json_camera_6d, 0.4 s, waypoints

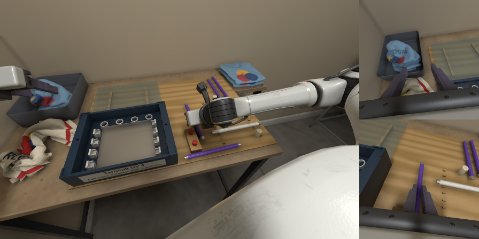R 60 -6 616, -18 6 98, 96 -21 19, 14. L -469 -95 483, -16 -2 99, 97 -17 16, 70. Base. Head -28 47. Camera 1273, 0 -68 -73
{"right": {"position": [0.060, -0.006, 0.616], "rotation": [-0.222, -0.975, 0.019, 0.958, -0.214, 0.193], "gripper": 0.014}, "left": {"position": [-0.469, -0.095, 0.483], "rotation": [-0.163, -0.986, -0.045, 0.973, -0.169, 0.158], "gripper": 0.070}, "base": [0.000, 0.000, 0.000], "head": [-0.487, 0.819]}

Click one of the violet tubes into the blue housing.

{"right": {"position": [0.033, -0.048, 0.562], "rotation": [-0.345, -0.939, -0.002, 0.906, -0.334, 0.261], "gripper": 0.000}, "left": {"position": [-0.469, -0.094, 0.483], "rotation": [-0.158, -0.987, -0.044, 0.975, -0.163, 0.152], "gripper": 0.070}, "base": [0.000, 0.000, 0.000], "head": [-0.486, 0.819]}
